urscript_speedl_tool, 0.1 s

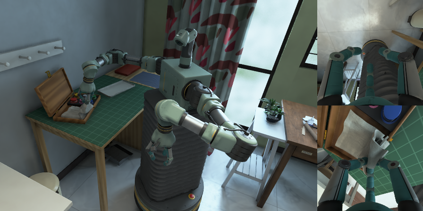R -408 712 1175, -18 98 1, 98 18 -3, 6, tips 0 -12 144, 7 7 144, -10 6 145. L 66 642 651, 0 100 0, -100 0 -5, 48, tips 0 32 146, 28 -16 147, -28 -16 147. Base. Camera 817, 4 51 86, 100 -8 0

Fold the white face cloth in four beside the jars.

speedl(in_tool([0.000, 0.000, 0.000, 0.00, 0.00, 0.00]), a=5) # right
rq_move(255) # right
set_thumb([0.000, 0.000, 0.000]) # right
set_index([0.000, 0.000, 0.000]) # right
set_middle([0.000, 0.000, 0.000]) # right
speedl(in_tool([0.000, 0.000, 0.000, 0.00, 0.00, 0.00]), a=5) # left
rq_move(168) # left
set_thumb([0.000, 0.000, 0.000]) # left
set_index([0.000, 0.000, 0.000]) # left
set_middle([0.000, 0.000, 0.000]) # left
set_base([0.000, 0.000, 0.00])
